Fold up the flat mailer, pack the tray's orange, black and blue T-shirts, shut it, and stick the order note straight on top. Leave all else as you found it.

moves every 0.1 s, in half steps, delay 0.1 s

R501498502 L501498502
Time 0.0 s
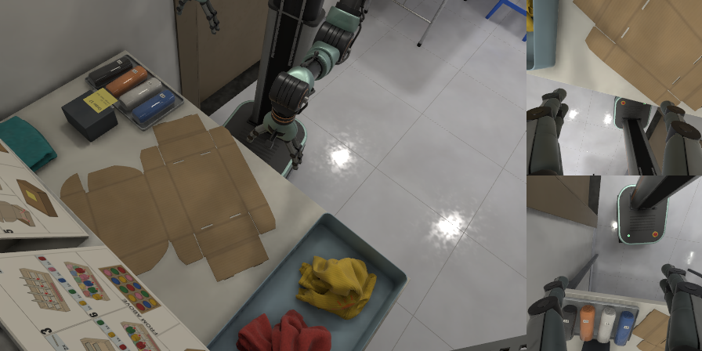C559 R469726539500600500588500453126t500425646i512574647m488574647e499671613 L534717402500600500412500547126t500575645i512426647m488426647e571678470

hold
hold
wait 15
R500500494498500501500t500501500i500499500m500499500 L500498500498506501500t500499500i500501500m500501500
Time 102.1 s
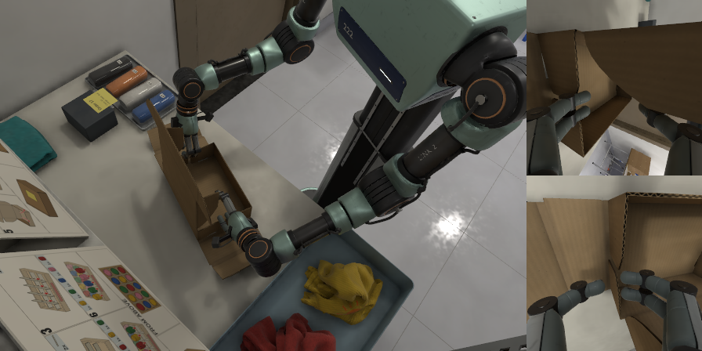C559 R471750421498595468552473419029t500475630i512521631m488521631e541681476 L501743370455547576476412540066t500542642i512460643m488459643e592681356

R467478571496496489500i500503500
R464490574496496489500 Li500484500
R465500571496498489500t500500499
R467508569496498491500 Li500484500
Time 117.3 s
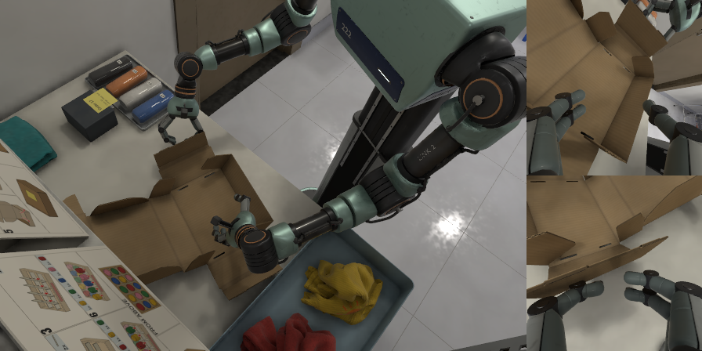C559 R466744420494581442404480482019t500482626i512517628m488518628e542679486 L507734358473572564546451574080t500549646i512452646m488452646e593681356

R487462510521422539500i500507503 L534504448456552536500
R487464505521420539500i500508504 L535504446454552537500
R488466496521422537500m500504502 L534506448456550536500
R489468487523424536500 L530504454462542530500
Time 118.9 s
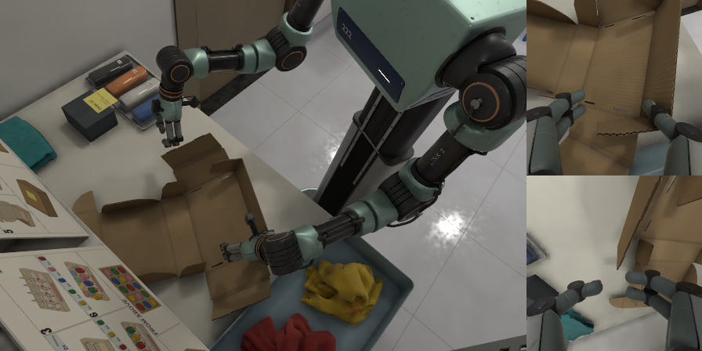C559 R459727412485596476550486414028t500477629i512522630m488522631e537681463 L517736342472587541588506548080t500549646i512452646m488452646e604682355

R503498503
hold
hold
hold
R501500476489532487500t500494500i500507500m500506500 L497474499
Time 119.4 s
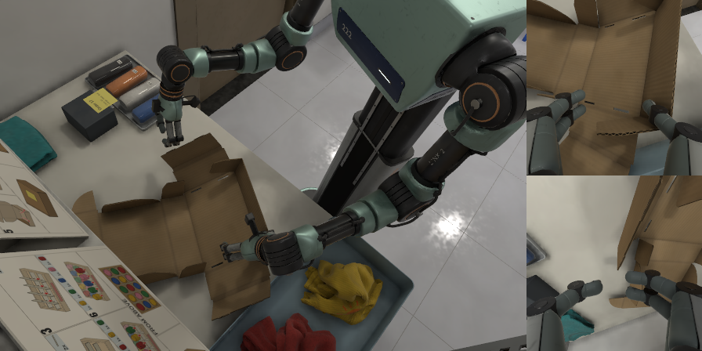C559 R459727413485596476550486414028t500477629i512522630m488522631e537681463 L517736342472587541588506548080t500549646i512452646m488452646e604682355

R503502452478562472500t500488503i500515506m500515506 L494450496
R502504439474578465500t500485511i500518515m500518515 L493438488
R502504439474578465500t500481515i500515513m500515513 L499442481
R502502439474580465500t500486512i500508508 L504442477
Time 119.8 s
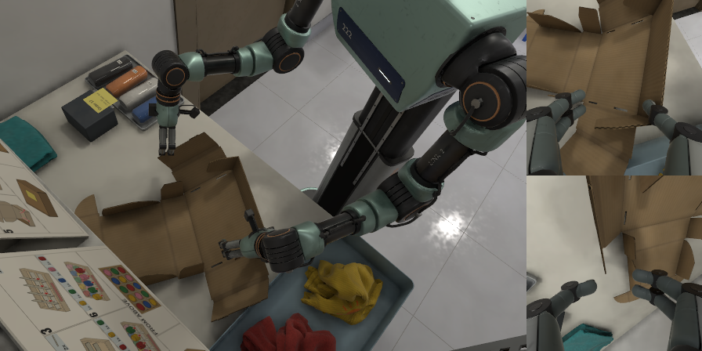C559 R459728403492594468506468405057t500464636i512538641m488538641e534680457 L516727340472587541588506548080t500549646i512452646m488452646e603682352

R505502440474578465500t500492506i500506503m500506503 L505448479
R505502440474576467500i500504502 L503466486
R504504443474578467500
R504508445474580465500
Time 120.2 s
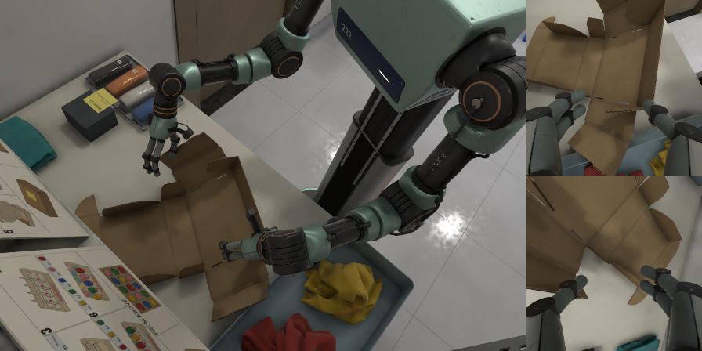C559 R460729389493589455447458426076t500453646i512546646m488545646e535679452 L516718336472587541588506548080t500549646i512452646m488452646e603682348

R506514448474574467500
R506530448480556476500
R506546455489534487500 L503498501
R506562461495516493500
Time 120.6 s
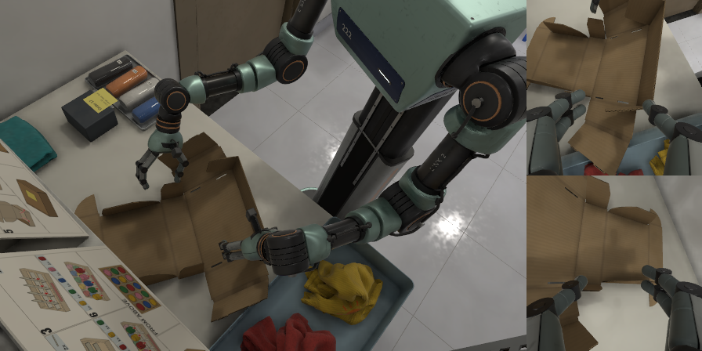C559 R460734378488583446413465465076t500453645i512546646m488546646e537679447 L516718336472587541588506548080t500549646i512452646m488452646e603682348

R507572467
R506574472
R508574476
R506556483499500503500
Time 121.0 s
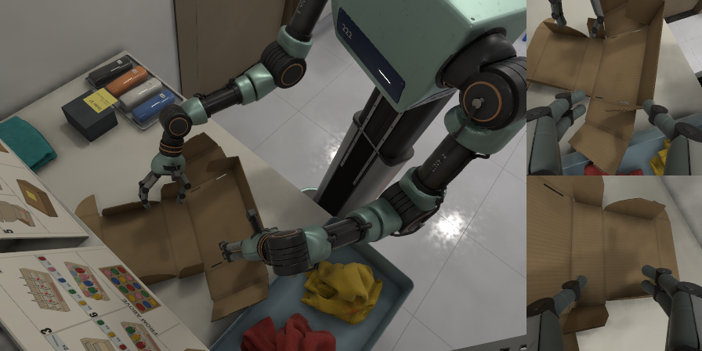C559 R461747372487583446411466469076t500453645i512546646m488546646e534677443 L516718336472587541588506548080t500549646i512452646m488452646e603682348

R505538490
R504528494
R504528494
R504530494
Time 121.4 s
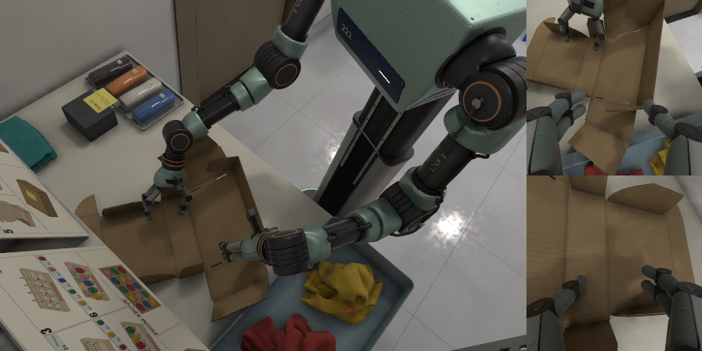C559 R462758368486583446411465469076t500453645i512546646m488546646e529675440 L517718336472587541588506548080t500549646i512452646m488452646e603682348

R503526497
R497516510
R491514527
R484514536t500498501
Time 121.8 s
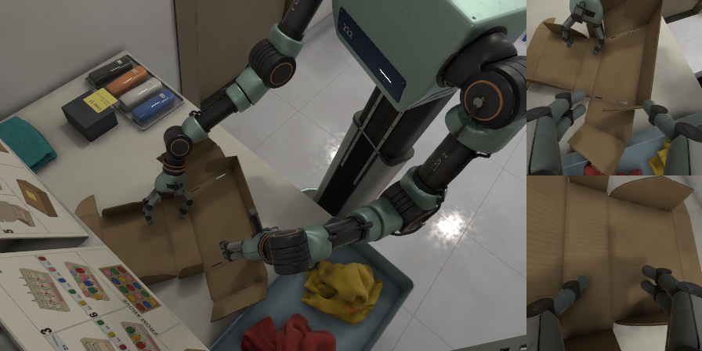C559 R462761368487583445411466470074t500454645i512546646m488546646e526673438 L517718336472587541588506548080t500549646i512452646m488452646e603682348

R482512543t500497501
R483512545t500496501
R484512547t500495501
R486512546t500494501
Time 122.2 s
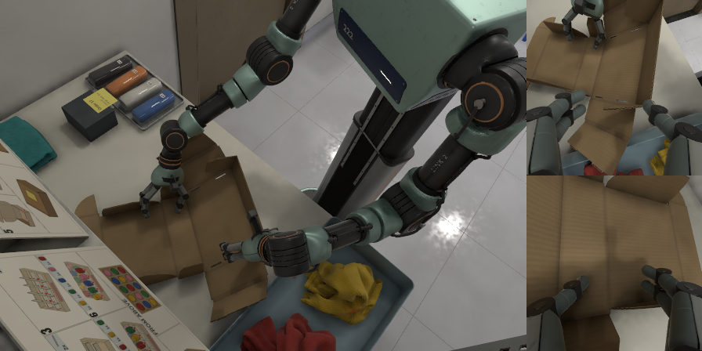C559 R458761374487583445411467470073t500456645i512546646m488546646e524674443 L517718336472587541588506548080t500549646i512452646m488452646e603682347

R488512546
R488512546t500493500
R485512544t500492500
R491512533t500492500m500500501
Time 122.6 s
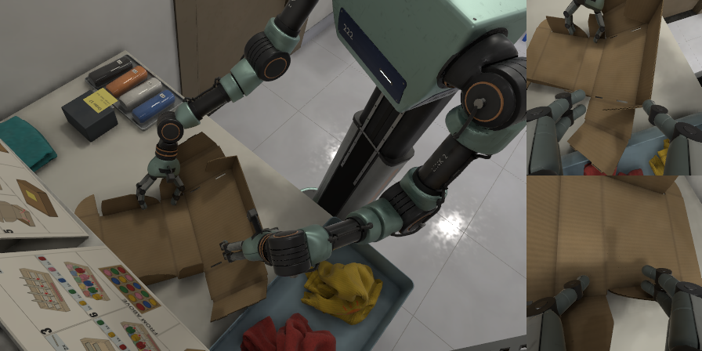C559 R455761381487583445411466470073t500456646i512546646m488546646e523674447 L517718336472587541588506548080t500549646i512452646m488452646e603682347

Rt500492500
Rt500492500
hold
Rt500491500
R503514514
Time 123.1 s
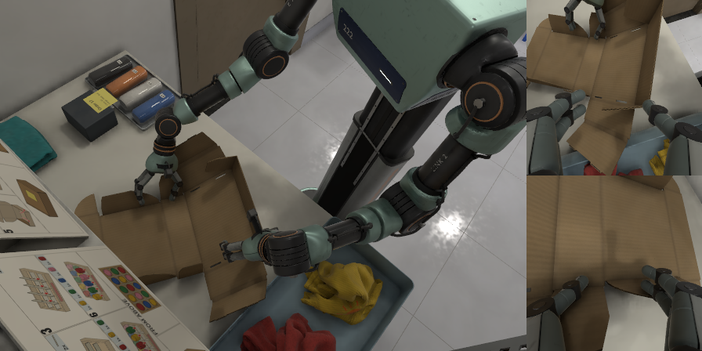C559 R454761382487582445411466471075t500454645i512546646m488546647e523674447 L517718336472587541588506548080t500549646i512452646m488452646e603682348

hold
Rt500491500
Rm500501499
Rt500490500
L497498503
L496498506
hold
Rt500490500
